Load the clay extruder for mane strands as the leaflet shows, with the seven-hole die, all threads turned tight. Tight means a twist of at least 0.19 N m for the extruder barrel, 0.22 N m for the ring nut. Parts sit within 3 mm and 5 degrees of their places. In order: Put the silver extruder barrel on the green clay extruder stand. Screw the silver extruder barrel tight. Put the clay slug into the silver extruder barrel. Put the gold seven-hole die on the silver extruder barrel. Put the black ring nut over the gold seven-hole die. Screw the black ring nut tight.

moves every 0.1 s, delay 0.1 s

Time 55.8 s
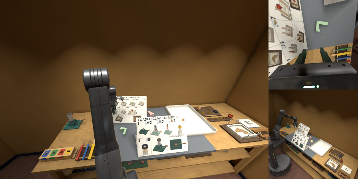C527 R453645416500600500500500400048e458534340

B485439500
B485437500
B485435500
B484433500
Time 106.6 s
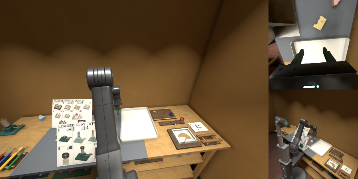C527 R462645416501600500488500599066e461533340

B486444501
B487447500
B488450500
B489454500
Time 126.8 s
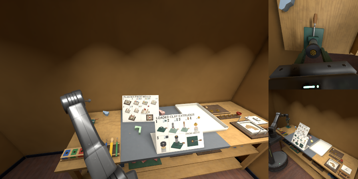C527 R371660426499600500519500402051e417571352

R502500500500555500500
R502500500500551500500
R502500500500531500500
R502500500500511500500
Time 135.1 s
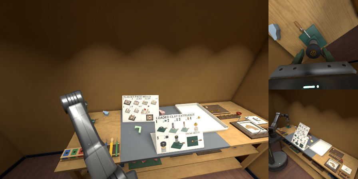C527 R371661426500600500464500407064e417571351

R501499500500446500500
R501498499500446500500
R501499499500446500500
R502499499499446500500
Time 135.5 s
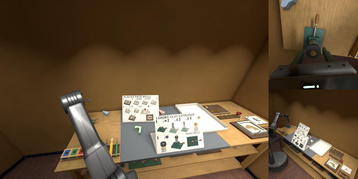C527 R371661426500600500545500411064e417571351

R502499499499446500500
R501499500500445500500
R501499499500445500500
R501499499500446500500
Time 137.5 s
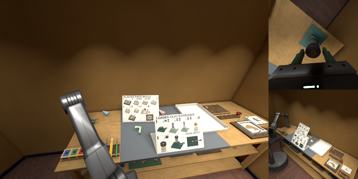C527 R371661426501600500425500567064e416571351

hold
hold
R502499500500504501500
R502499500500523501500
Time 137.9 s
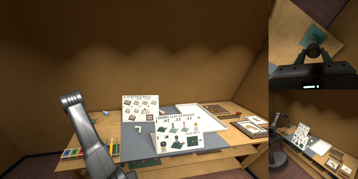C527 R371661426501600500426500567052e416571351

R502499500501544500500
R501499499501553500500
R501499499500554500500
R501499500500554500500
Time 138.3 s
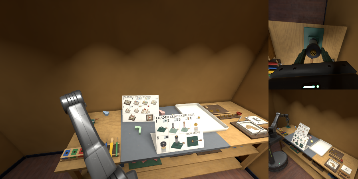C527 R371661426501600500482500598052e416571351

R502499500501555500500
R502499500501555500500
R501499500501554500500
R501499500501554500500
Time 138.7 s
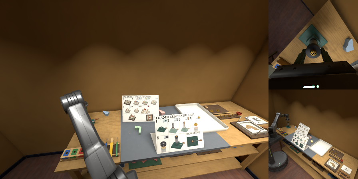C527 R371661426501600499561500579052e416572352

R501499500501555500500
R502499500500555500500
R502499500500554499500
R502499500500554499500
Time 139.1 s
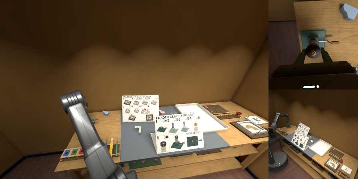C527 R371661426500600499600500508052e417572352

R502499500501554499500
R502499500501554499500
R502499500500555499500
R502499500500555500500
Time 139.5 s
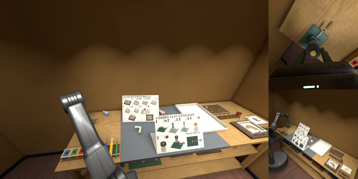C527 R371661426499600499573500431052e417571352

R502499500500554500500
R502499500500554500500
R502499500500554500500
R502499500500554500500
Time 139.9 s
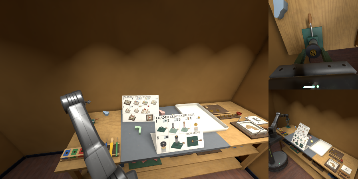C527 R371661426499600500498500400052e417571351

R502499500500551500500
R502499500500532500500
hold
hold
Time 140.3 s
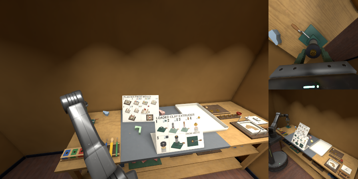C527 R371661426499600500442500418052e417571351

R502499499500500500500
hold
R502499500500500500512
hold
R502499500500499500500
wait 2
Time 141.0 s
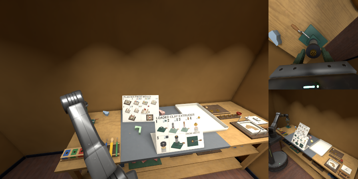C527 R371661426499600501442500419064e417571351

hold
R501499498500496500500
R501499498500477500500
R501499499500456500500
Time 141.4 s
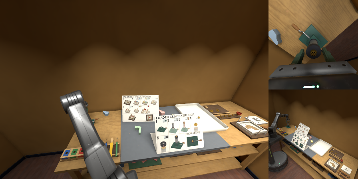C527 R371661426499600500448500414064e417571351

R501499500500447500500
R501499500500446500500
R501499499500446500500
R501499499500446500500
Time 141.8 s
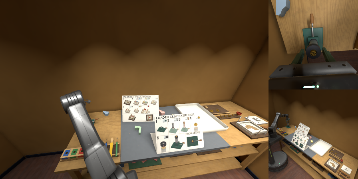C527 R371661426500600500525500403064e417571351

R502499499499446500500
R502499499499445500500
R501499500500445500500
R501499499500446500500
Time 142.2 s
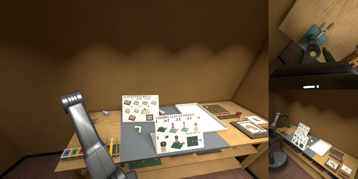C527 R371661426500600499589500454064e417572352

R501499499500446500500
R502499499500446500500
R502499499500446500500
R501499499500446500500
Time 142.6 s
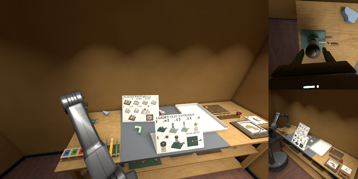C527 R371661426501600500594499535064e416572351

R501499500500445500500
R501499500500445500500
R501499500500446500500
R501499499500446500500
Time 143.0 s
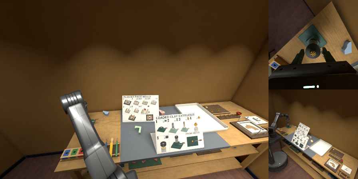C527 R371661426501600500537500593064e416572351

R502499499500446500500
R502498500500446500500
R501498500500446500500
R501499499500449500500
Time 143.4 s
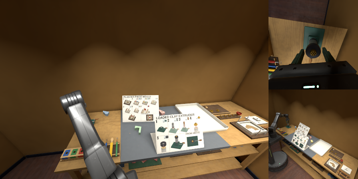C527 R371661426501600500456500590064e416571351

R501499499500469500500
R501499500500490500500
hold
R501499499500500501478
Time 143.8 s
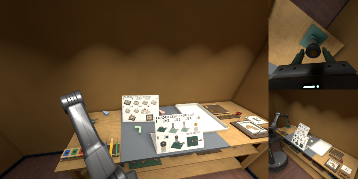C527 R371661426501600501425500567064e416571351

hold
hold
hold
hold
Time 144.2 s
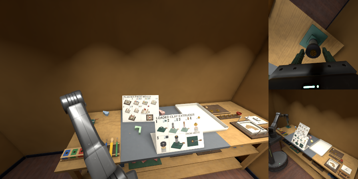C527 R371661426500600501425500567054e417571351

hold
R502499500500504500500
R502499499500523500500
R502499499500543500500
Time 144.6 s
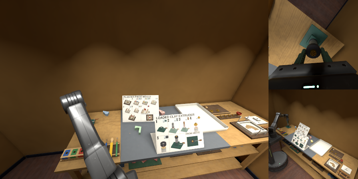C527 R371661426500600501431500572051e417571351

R501499499500551500500
R501499499500553500500
R501499500500553500500
R501499500500553500500
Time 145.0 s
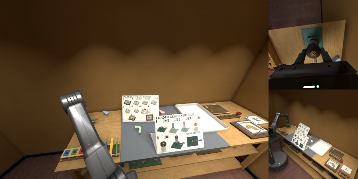C527 R371661426500600500501500600051e416571351

R501499500500553500500
R501499500500553500500
R501499500500553500500
R501499500500554500500
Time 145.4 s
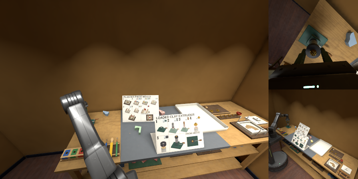C527 R371661426501600500574500568051e416572352

R502499500500554500500
R502499500500553500500
R502499500500553500500
R502499500500553500500
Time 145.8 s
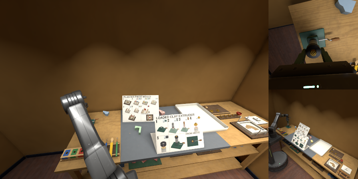C527 R371662426500600499600500492051e416572352

R502499500500553500500
R502499500500553500500
R502499500500553500500
R502499500500552500500
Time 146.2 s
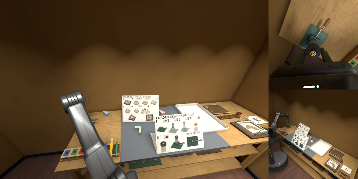C527 R371662426499600499563500422051e417572352

R502499500500546500500
R502499500500538499500
R502499500500529499500
R502499500500521500500
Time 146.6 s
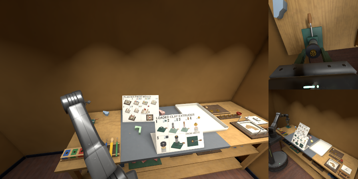C527 R371662426499600500503500400051e417571352

R502499500500512500500
hold
hold
R502499500500515500500
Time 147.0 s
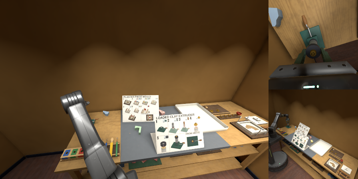C527 R371662426499600500488499401051e417571352

R502499500500528500500
R501499500500521500500
hold
hold
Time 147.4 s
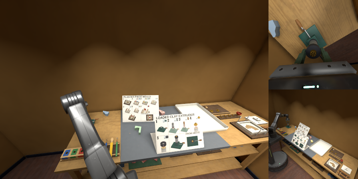C527 R371662426499600500462499407050e417571352

hold
R501499500501502500525
hold
hold
hold
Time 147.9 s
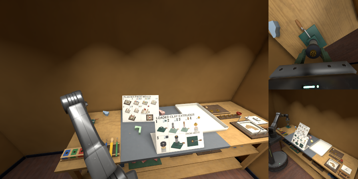C527 R371662426499600500462500408050e417571352

hold
R501499499500500500500
hold
hold
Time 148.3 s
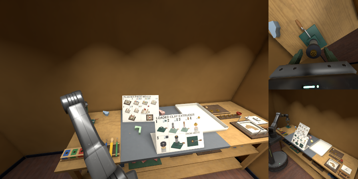C527 R371662426500600500461500408075e417571351

R501494500
R501484500
R502473499
R503464497
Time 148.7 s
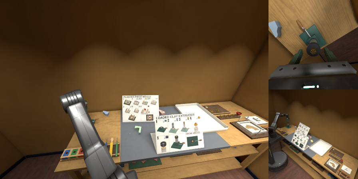C527 R371657426499600500461500408075e417570351

R506462493
R511464487
R513471484
R511480486
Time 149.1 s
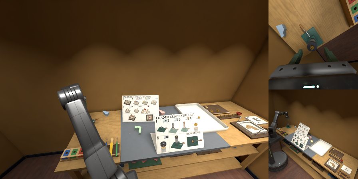C527 R374642422499600500461500408075e421561347

R508490490
hold
hold
hold
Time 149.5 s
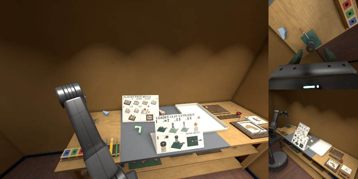C527 R376638419499600500461500408075e424554343

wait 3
R501498499
R501498498
hold
R501499499
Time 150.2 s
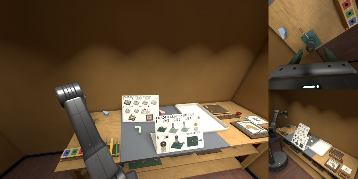C527 R376638419500600500461500408075e424554343

hold
hold
hold
hold
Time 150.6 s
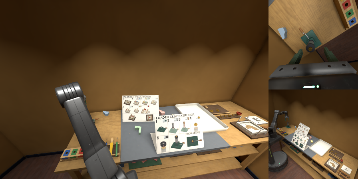C527 R376638419500600500461500408075e424554343

hold
hold
hold
hold
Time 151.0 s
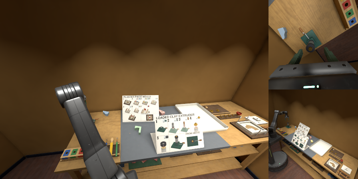C527 R376638419500600500461500408075e424554343

done
